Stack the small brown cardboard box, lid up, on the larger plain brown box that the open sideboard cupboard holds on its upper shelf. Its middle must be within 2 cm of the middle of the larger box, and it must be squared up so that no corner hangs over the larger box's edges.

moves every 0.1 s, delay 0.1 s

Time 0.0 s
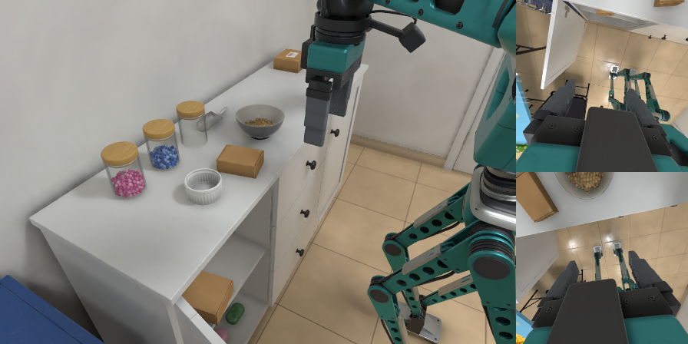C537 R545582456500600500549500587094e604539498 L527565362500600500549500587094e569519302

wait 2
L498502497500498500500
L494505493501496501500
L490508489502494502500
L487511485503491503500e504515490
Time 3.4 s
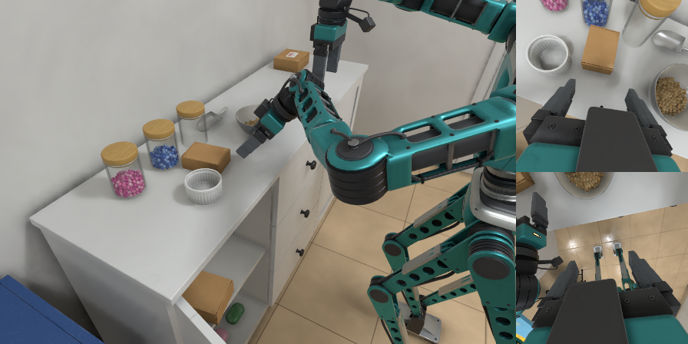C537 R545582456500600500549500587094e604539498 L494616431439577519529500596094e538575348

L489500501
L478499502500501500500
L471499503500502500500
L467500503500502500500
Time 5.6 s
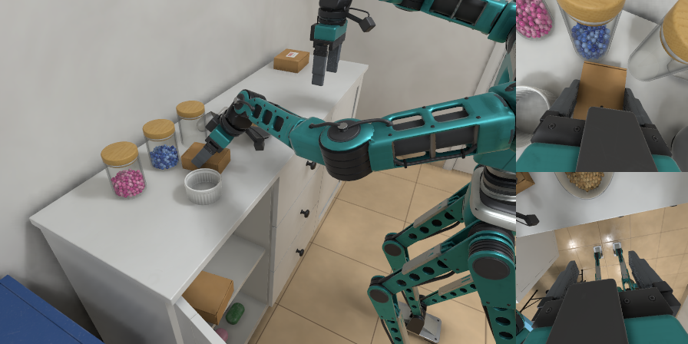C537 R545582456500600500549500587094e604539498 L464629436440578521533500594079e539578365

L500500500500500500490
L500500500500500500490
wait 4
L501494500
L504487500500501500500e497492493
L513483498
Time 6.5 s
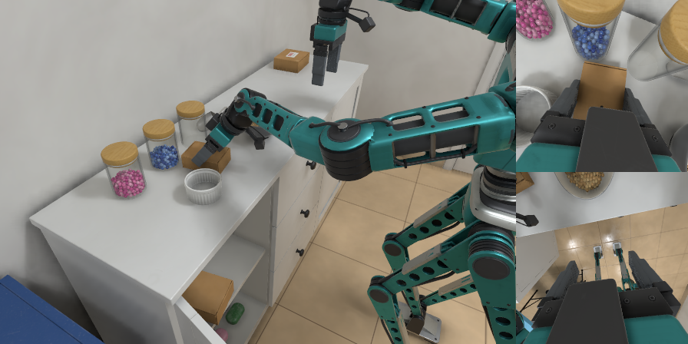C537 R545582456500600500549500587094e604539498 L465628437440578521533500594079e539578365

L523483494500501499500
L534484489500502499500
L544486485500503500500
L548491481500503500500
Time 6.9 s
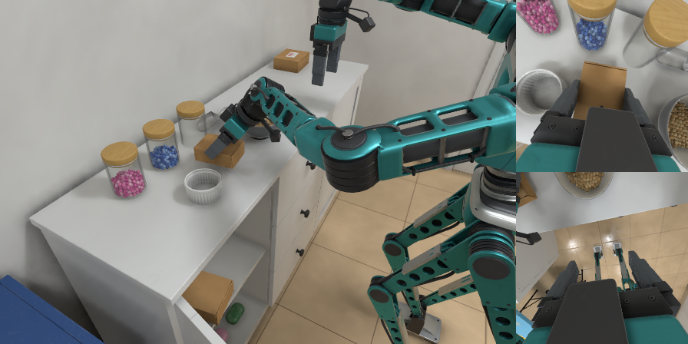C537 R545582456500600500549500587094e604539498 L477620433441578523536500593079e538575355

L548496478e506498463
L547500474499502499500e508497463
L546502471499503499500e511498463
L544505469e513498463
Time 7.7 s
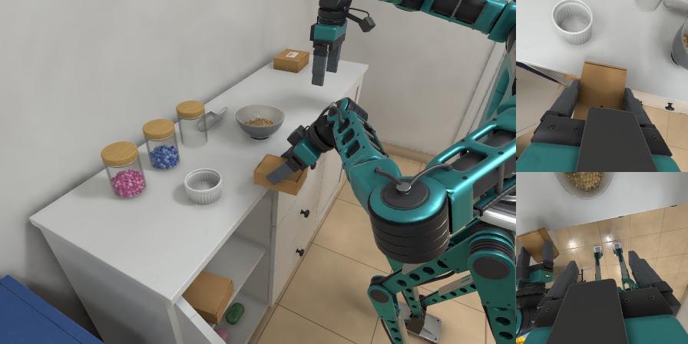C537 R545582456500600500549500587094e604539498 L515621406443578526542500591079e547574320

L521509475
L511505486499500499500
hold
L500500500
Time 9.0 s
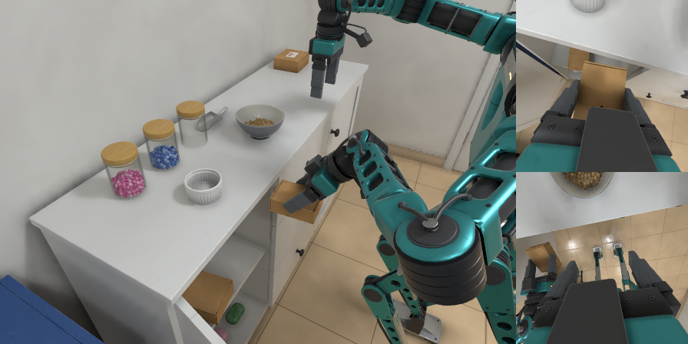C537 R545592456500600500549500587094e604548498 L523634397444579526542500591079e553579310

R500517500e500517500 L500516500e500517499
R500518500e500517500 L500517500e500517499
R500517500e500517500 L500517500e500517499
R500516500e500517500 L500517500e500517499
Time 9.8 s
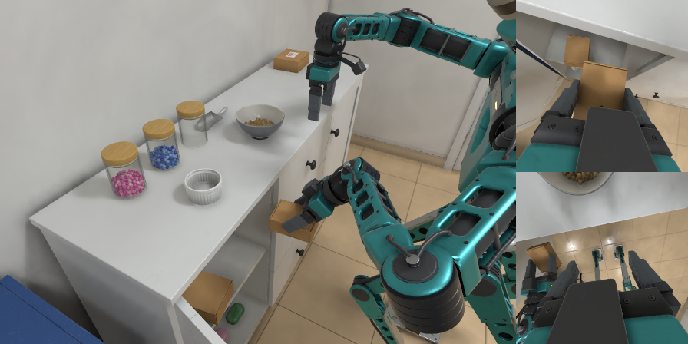C537 R545608456500600500549500587094e604563498 L523650397444579526542500591079e553595310

R500517500e500517500 L500517500e500517499
R500516500e500517500 L500516500e500517499
R500517500e500517500 L500517500e500517499
R500516500e500517500 L500516500e500516499
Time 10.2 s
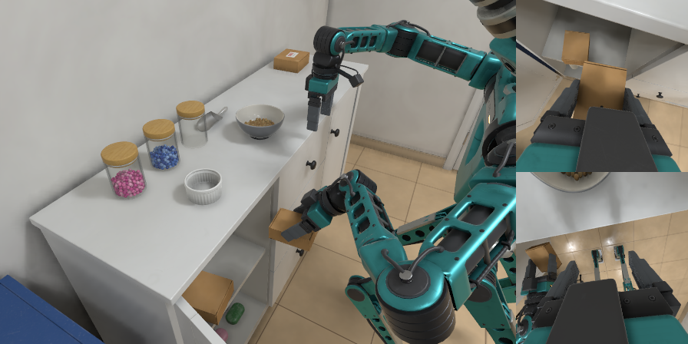C537 R545615456500600500549500587094e604571498 L523657397444579526542500591079e553603310

R500512500e500514499 L500512500e500514499
R500506500e500508499 L500505500e500509499
L500501500e499503500
hold
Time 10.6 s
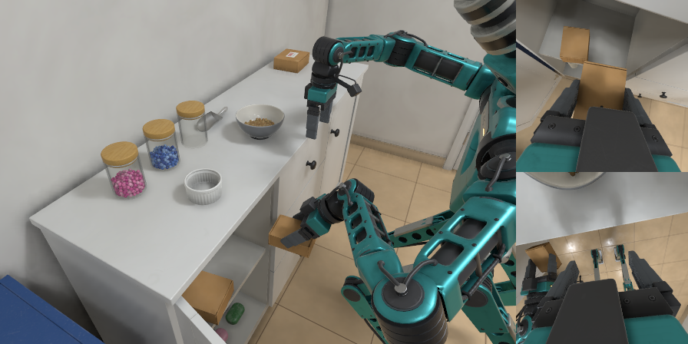C537 R545621456500600500549500587094e604577498 L523663397444579526542500591079e553609310

hold
hold
L491507499
L481513497500500501500
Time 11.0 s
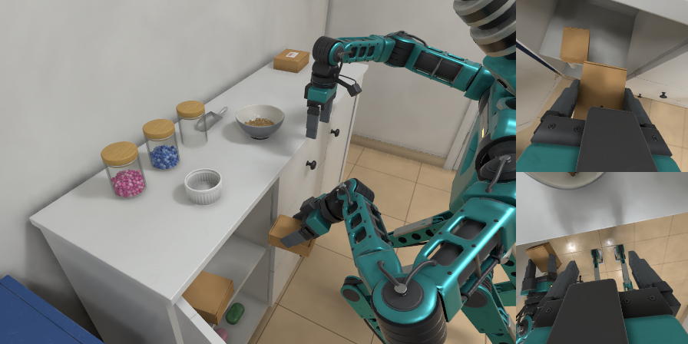C537 R545620456500600500549500587094e604577498 L523662397444579526542500591079e553609310

L471520495501499501500
L463525494501498501500
L459528494
L459528493500499500500
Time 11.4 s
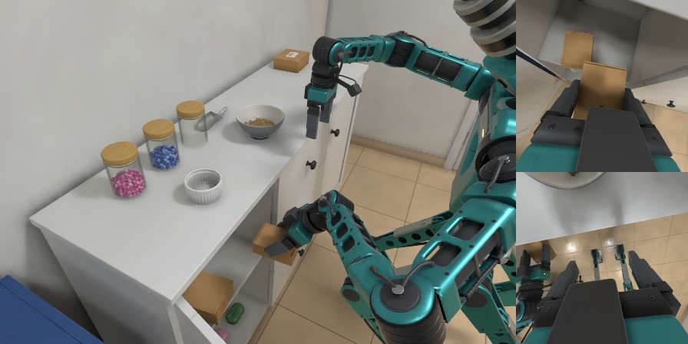C537 R545620456500600500549500587094e604577498 L510671396443578525540500591079e553610311

L460528493500498500500
L460528493500498500500
L460528492500498500500
L460529492500498500500
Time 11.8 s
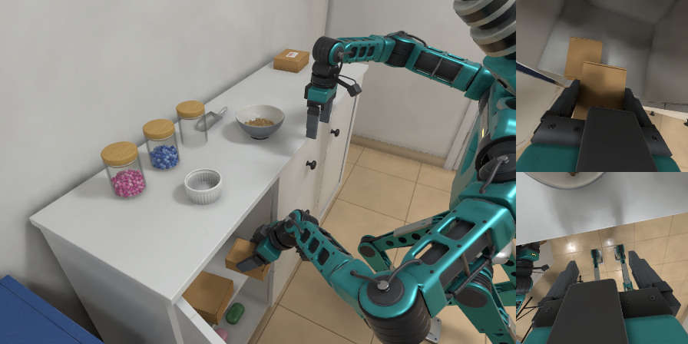C537 R545620456500600500549500587094e604577498 L492684393442578524538500592079e551615316

L460529492500498501500e491511523
L462528493500498501500e490510526
L467523494500498500500
L474518495500498500500
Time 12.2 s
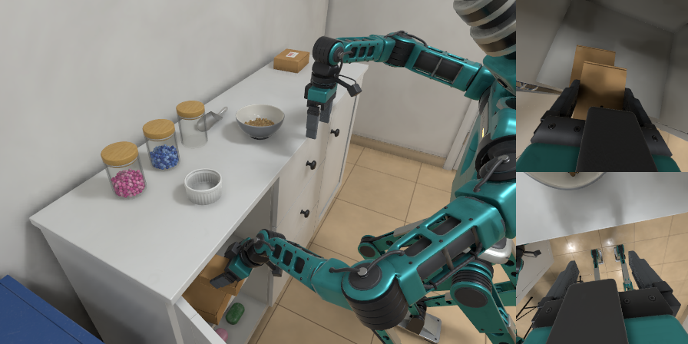C537 R545620456500600500549500587094e604577498 L474697390441578522536500593079e547620326

L481513496
L487509498
L493505499
L498501500
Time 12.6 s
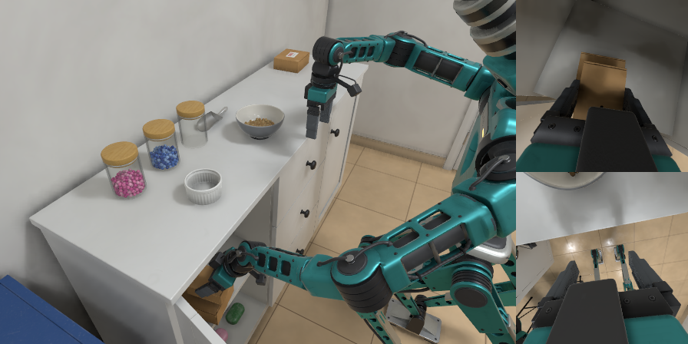C537 R545621456500600500549500587094e604577498 L465703388441578521534500594079e545623334

hold
hold
L494501502500499500500
L488502503
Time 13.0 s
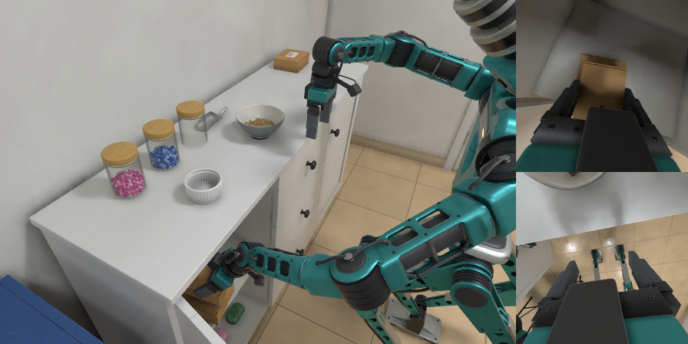C537 R545620456500600500549500587094e604577498 L464704388441578521534500594079e545624335

L487504504
L489507503500499500500
L493507502
L498506500
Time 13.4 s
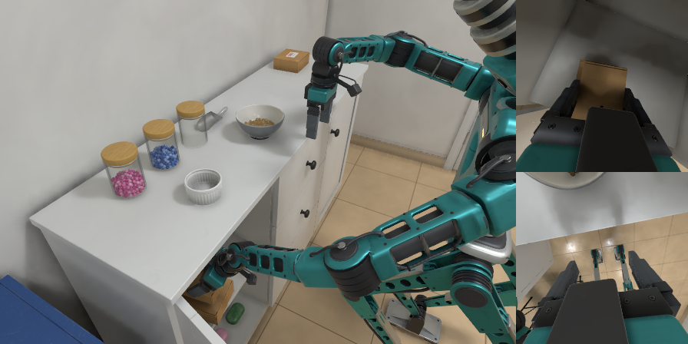C537 R545621456500600500549500587094e604577498 L459706390441578521533500595079e544625342

L500505500
L500504500
hold
hold
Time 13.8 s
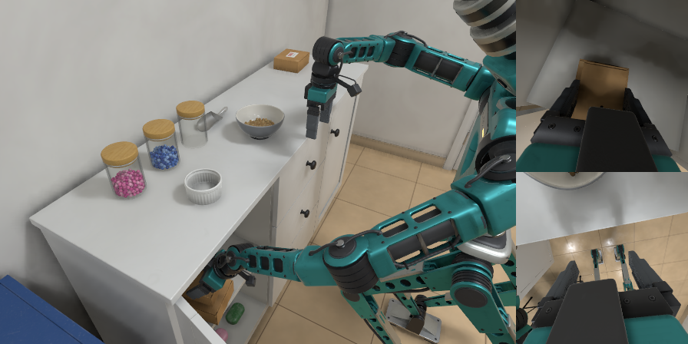C537 R545621456500600500549500587094e604577498 L459708390440578520532500595079e544626344

hold
L500500500500500500515
hold
hold
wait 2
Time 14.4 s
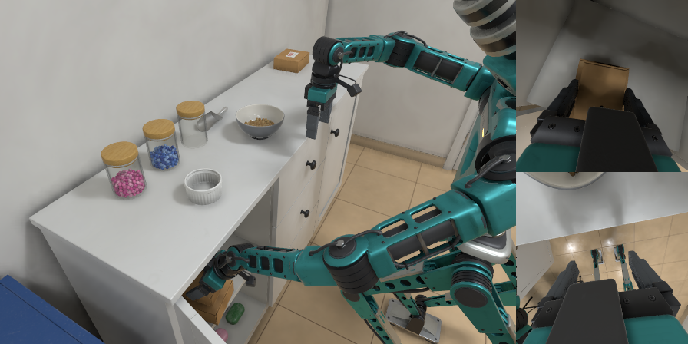C537 R545621456500600500549500587094e604577498 L459708390440578520532500595088e544626344

hold
L503499499
L508498498500501500500
L513497495
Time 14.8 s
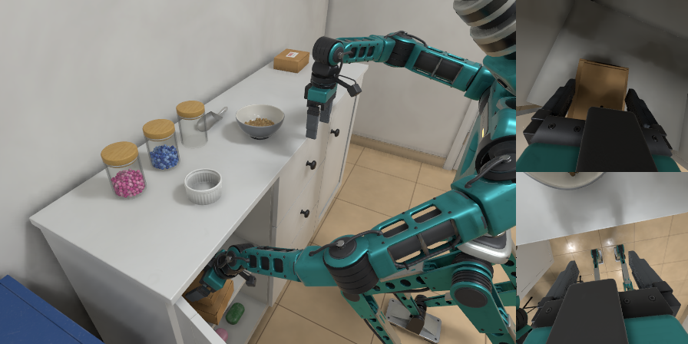C537 R545621456500600500549500587094e604577498 L459708390440578521533500595094e544626344

L519495492
L525492489
L532490486
L535488485501501500500e512487462
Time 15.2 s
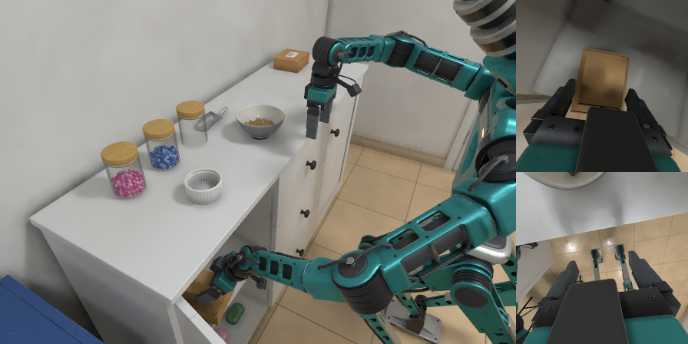C537 R545621456500600500549500587094e604577498 L468705386440578521533500594094e547625332

L536487484
L532488484
L526491486
L517494491
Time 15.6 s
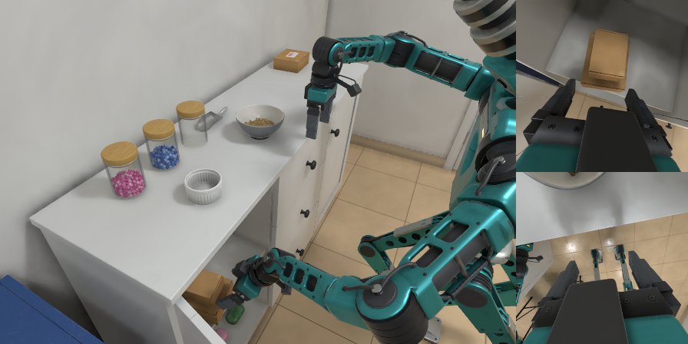C537 R545621456500600500549500587094e604577498 L483699379440577522534499594094e553619316

hold
hold
hold
hold
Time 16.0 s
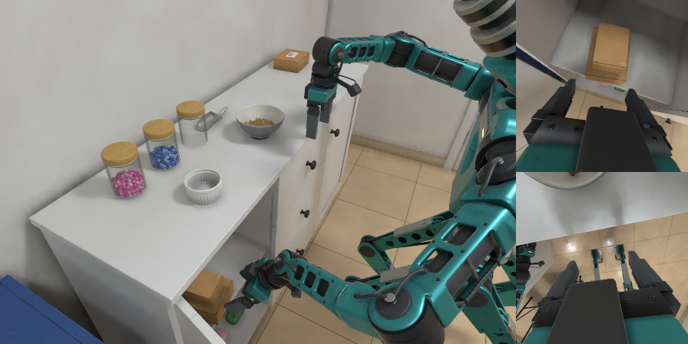C537 R545621456500600500549500587094e604577498 L487698377441577522534499594094e555617312

hold
hold
hold
hold
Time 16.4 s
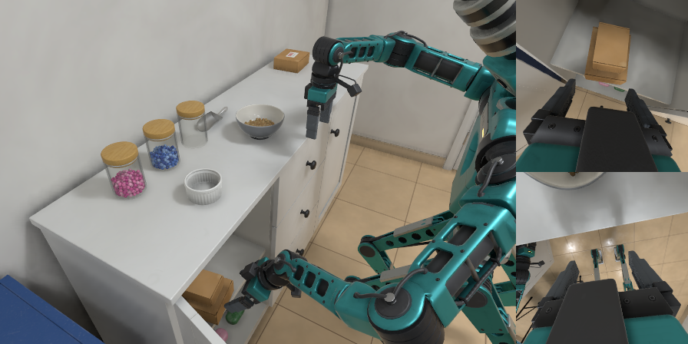C537 R545621456500600500549500587094e604577498 L487698377441577522534499594094e555617312

hold
hold
hold
hold
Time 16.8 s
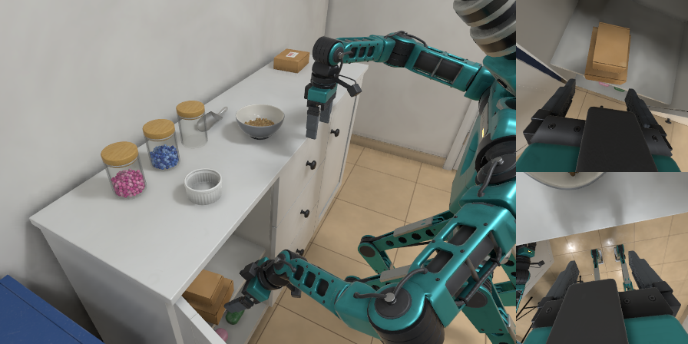C537 R545621456500600500549500587094e604577498 L487698377441577522534499594094e555617312

done
